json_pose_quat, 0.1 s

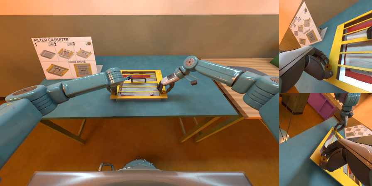R 541 -164 57, 0 1 -100, -1 100 1, 16, tips 15 31 124, 24 63 125, 6 62 125. L 538 175 56, 0 0 -100, -69 -72 0, 30, tips 15 -24 124, 24 -69 126, 6 -69 125. Base. Head 0 50. Camera 138 0 521, 64 0 -77, 0 -100 0
{"right": {"position": [0.541, -0.164, 0.057], "rotation": [0.001, 0.004, -1.000, -0.004], "gripper": 0.016, "thumb": [0.015, 0.031, 0.124], "index": [0.024, 0.063, 0.125], "middle": [0.006, 0.062, 0.125]}, "left": {"position": [0.538, 0.175, 0.056], "rotation": [0.001, -0.928, 0.372, -0.002], "gripper": 0.030, "thumb": [0.015, -0.024, 0.124], "index": [0.024, -0.069, 0.126], "middle": [0.006, -0.069, 0.125]}, "base": [0.000, 0.000, 0.000], "head": [0.000, 0.871]}

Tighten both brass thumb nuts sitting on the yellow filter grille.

{"right": {"position": [0.541, -0.163, 0.057], "gripper": 0.001, "thumb": [0.018, 0.051, 0.117], "index": [0.023, 0.052, 0.122], "middle": [0.005, 0.055, 0.122]}, "left": {"gripper": 0.019, "thumb": [0.015, -0.029, 0.124], "index": [0.024, -0.062, 0.125], "middle": [0.006, -0.064, 0.125]}, "head": [-0.002, 0.872]}
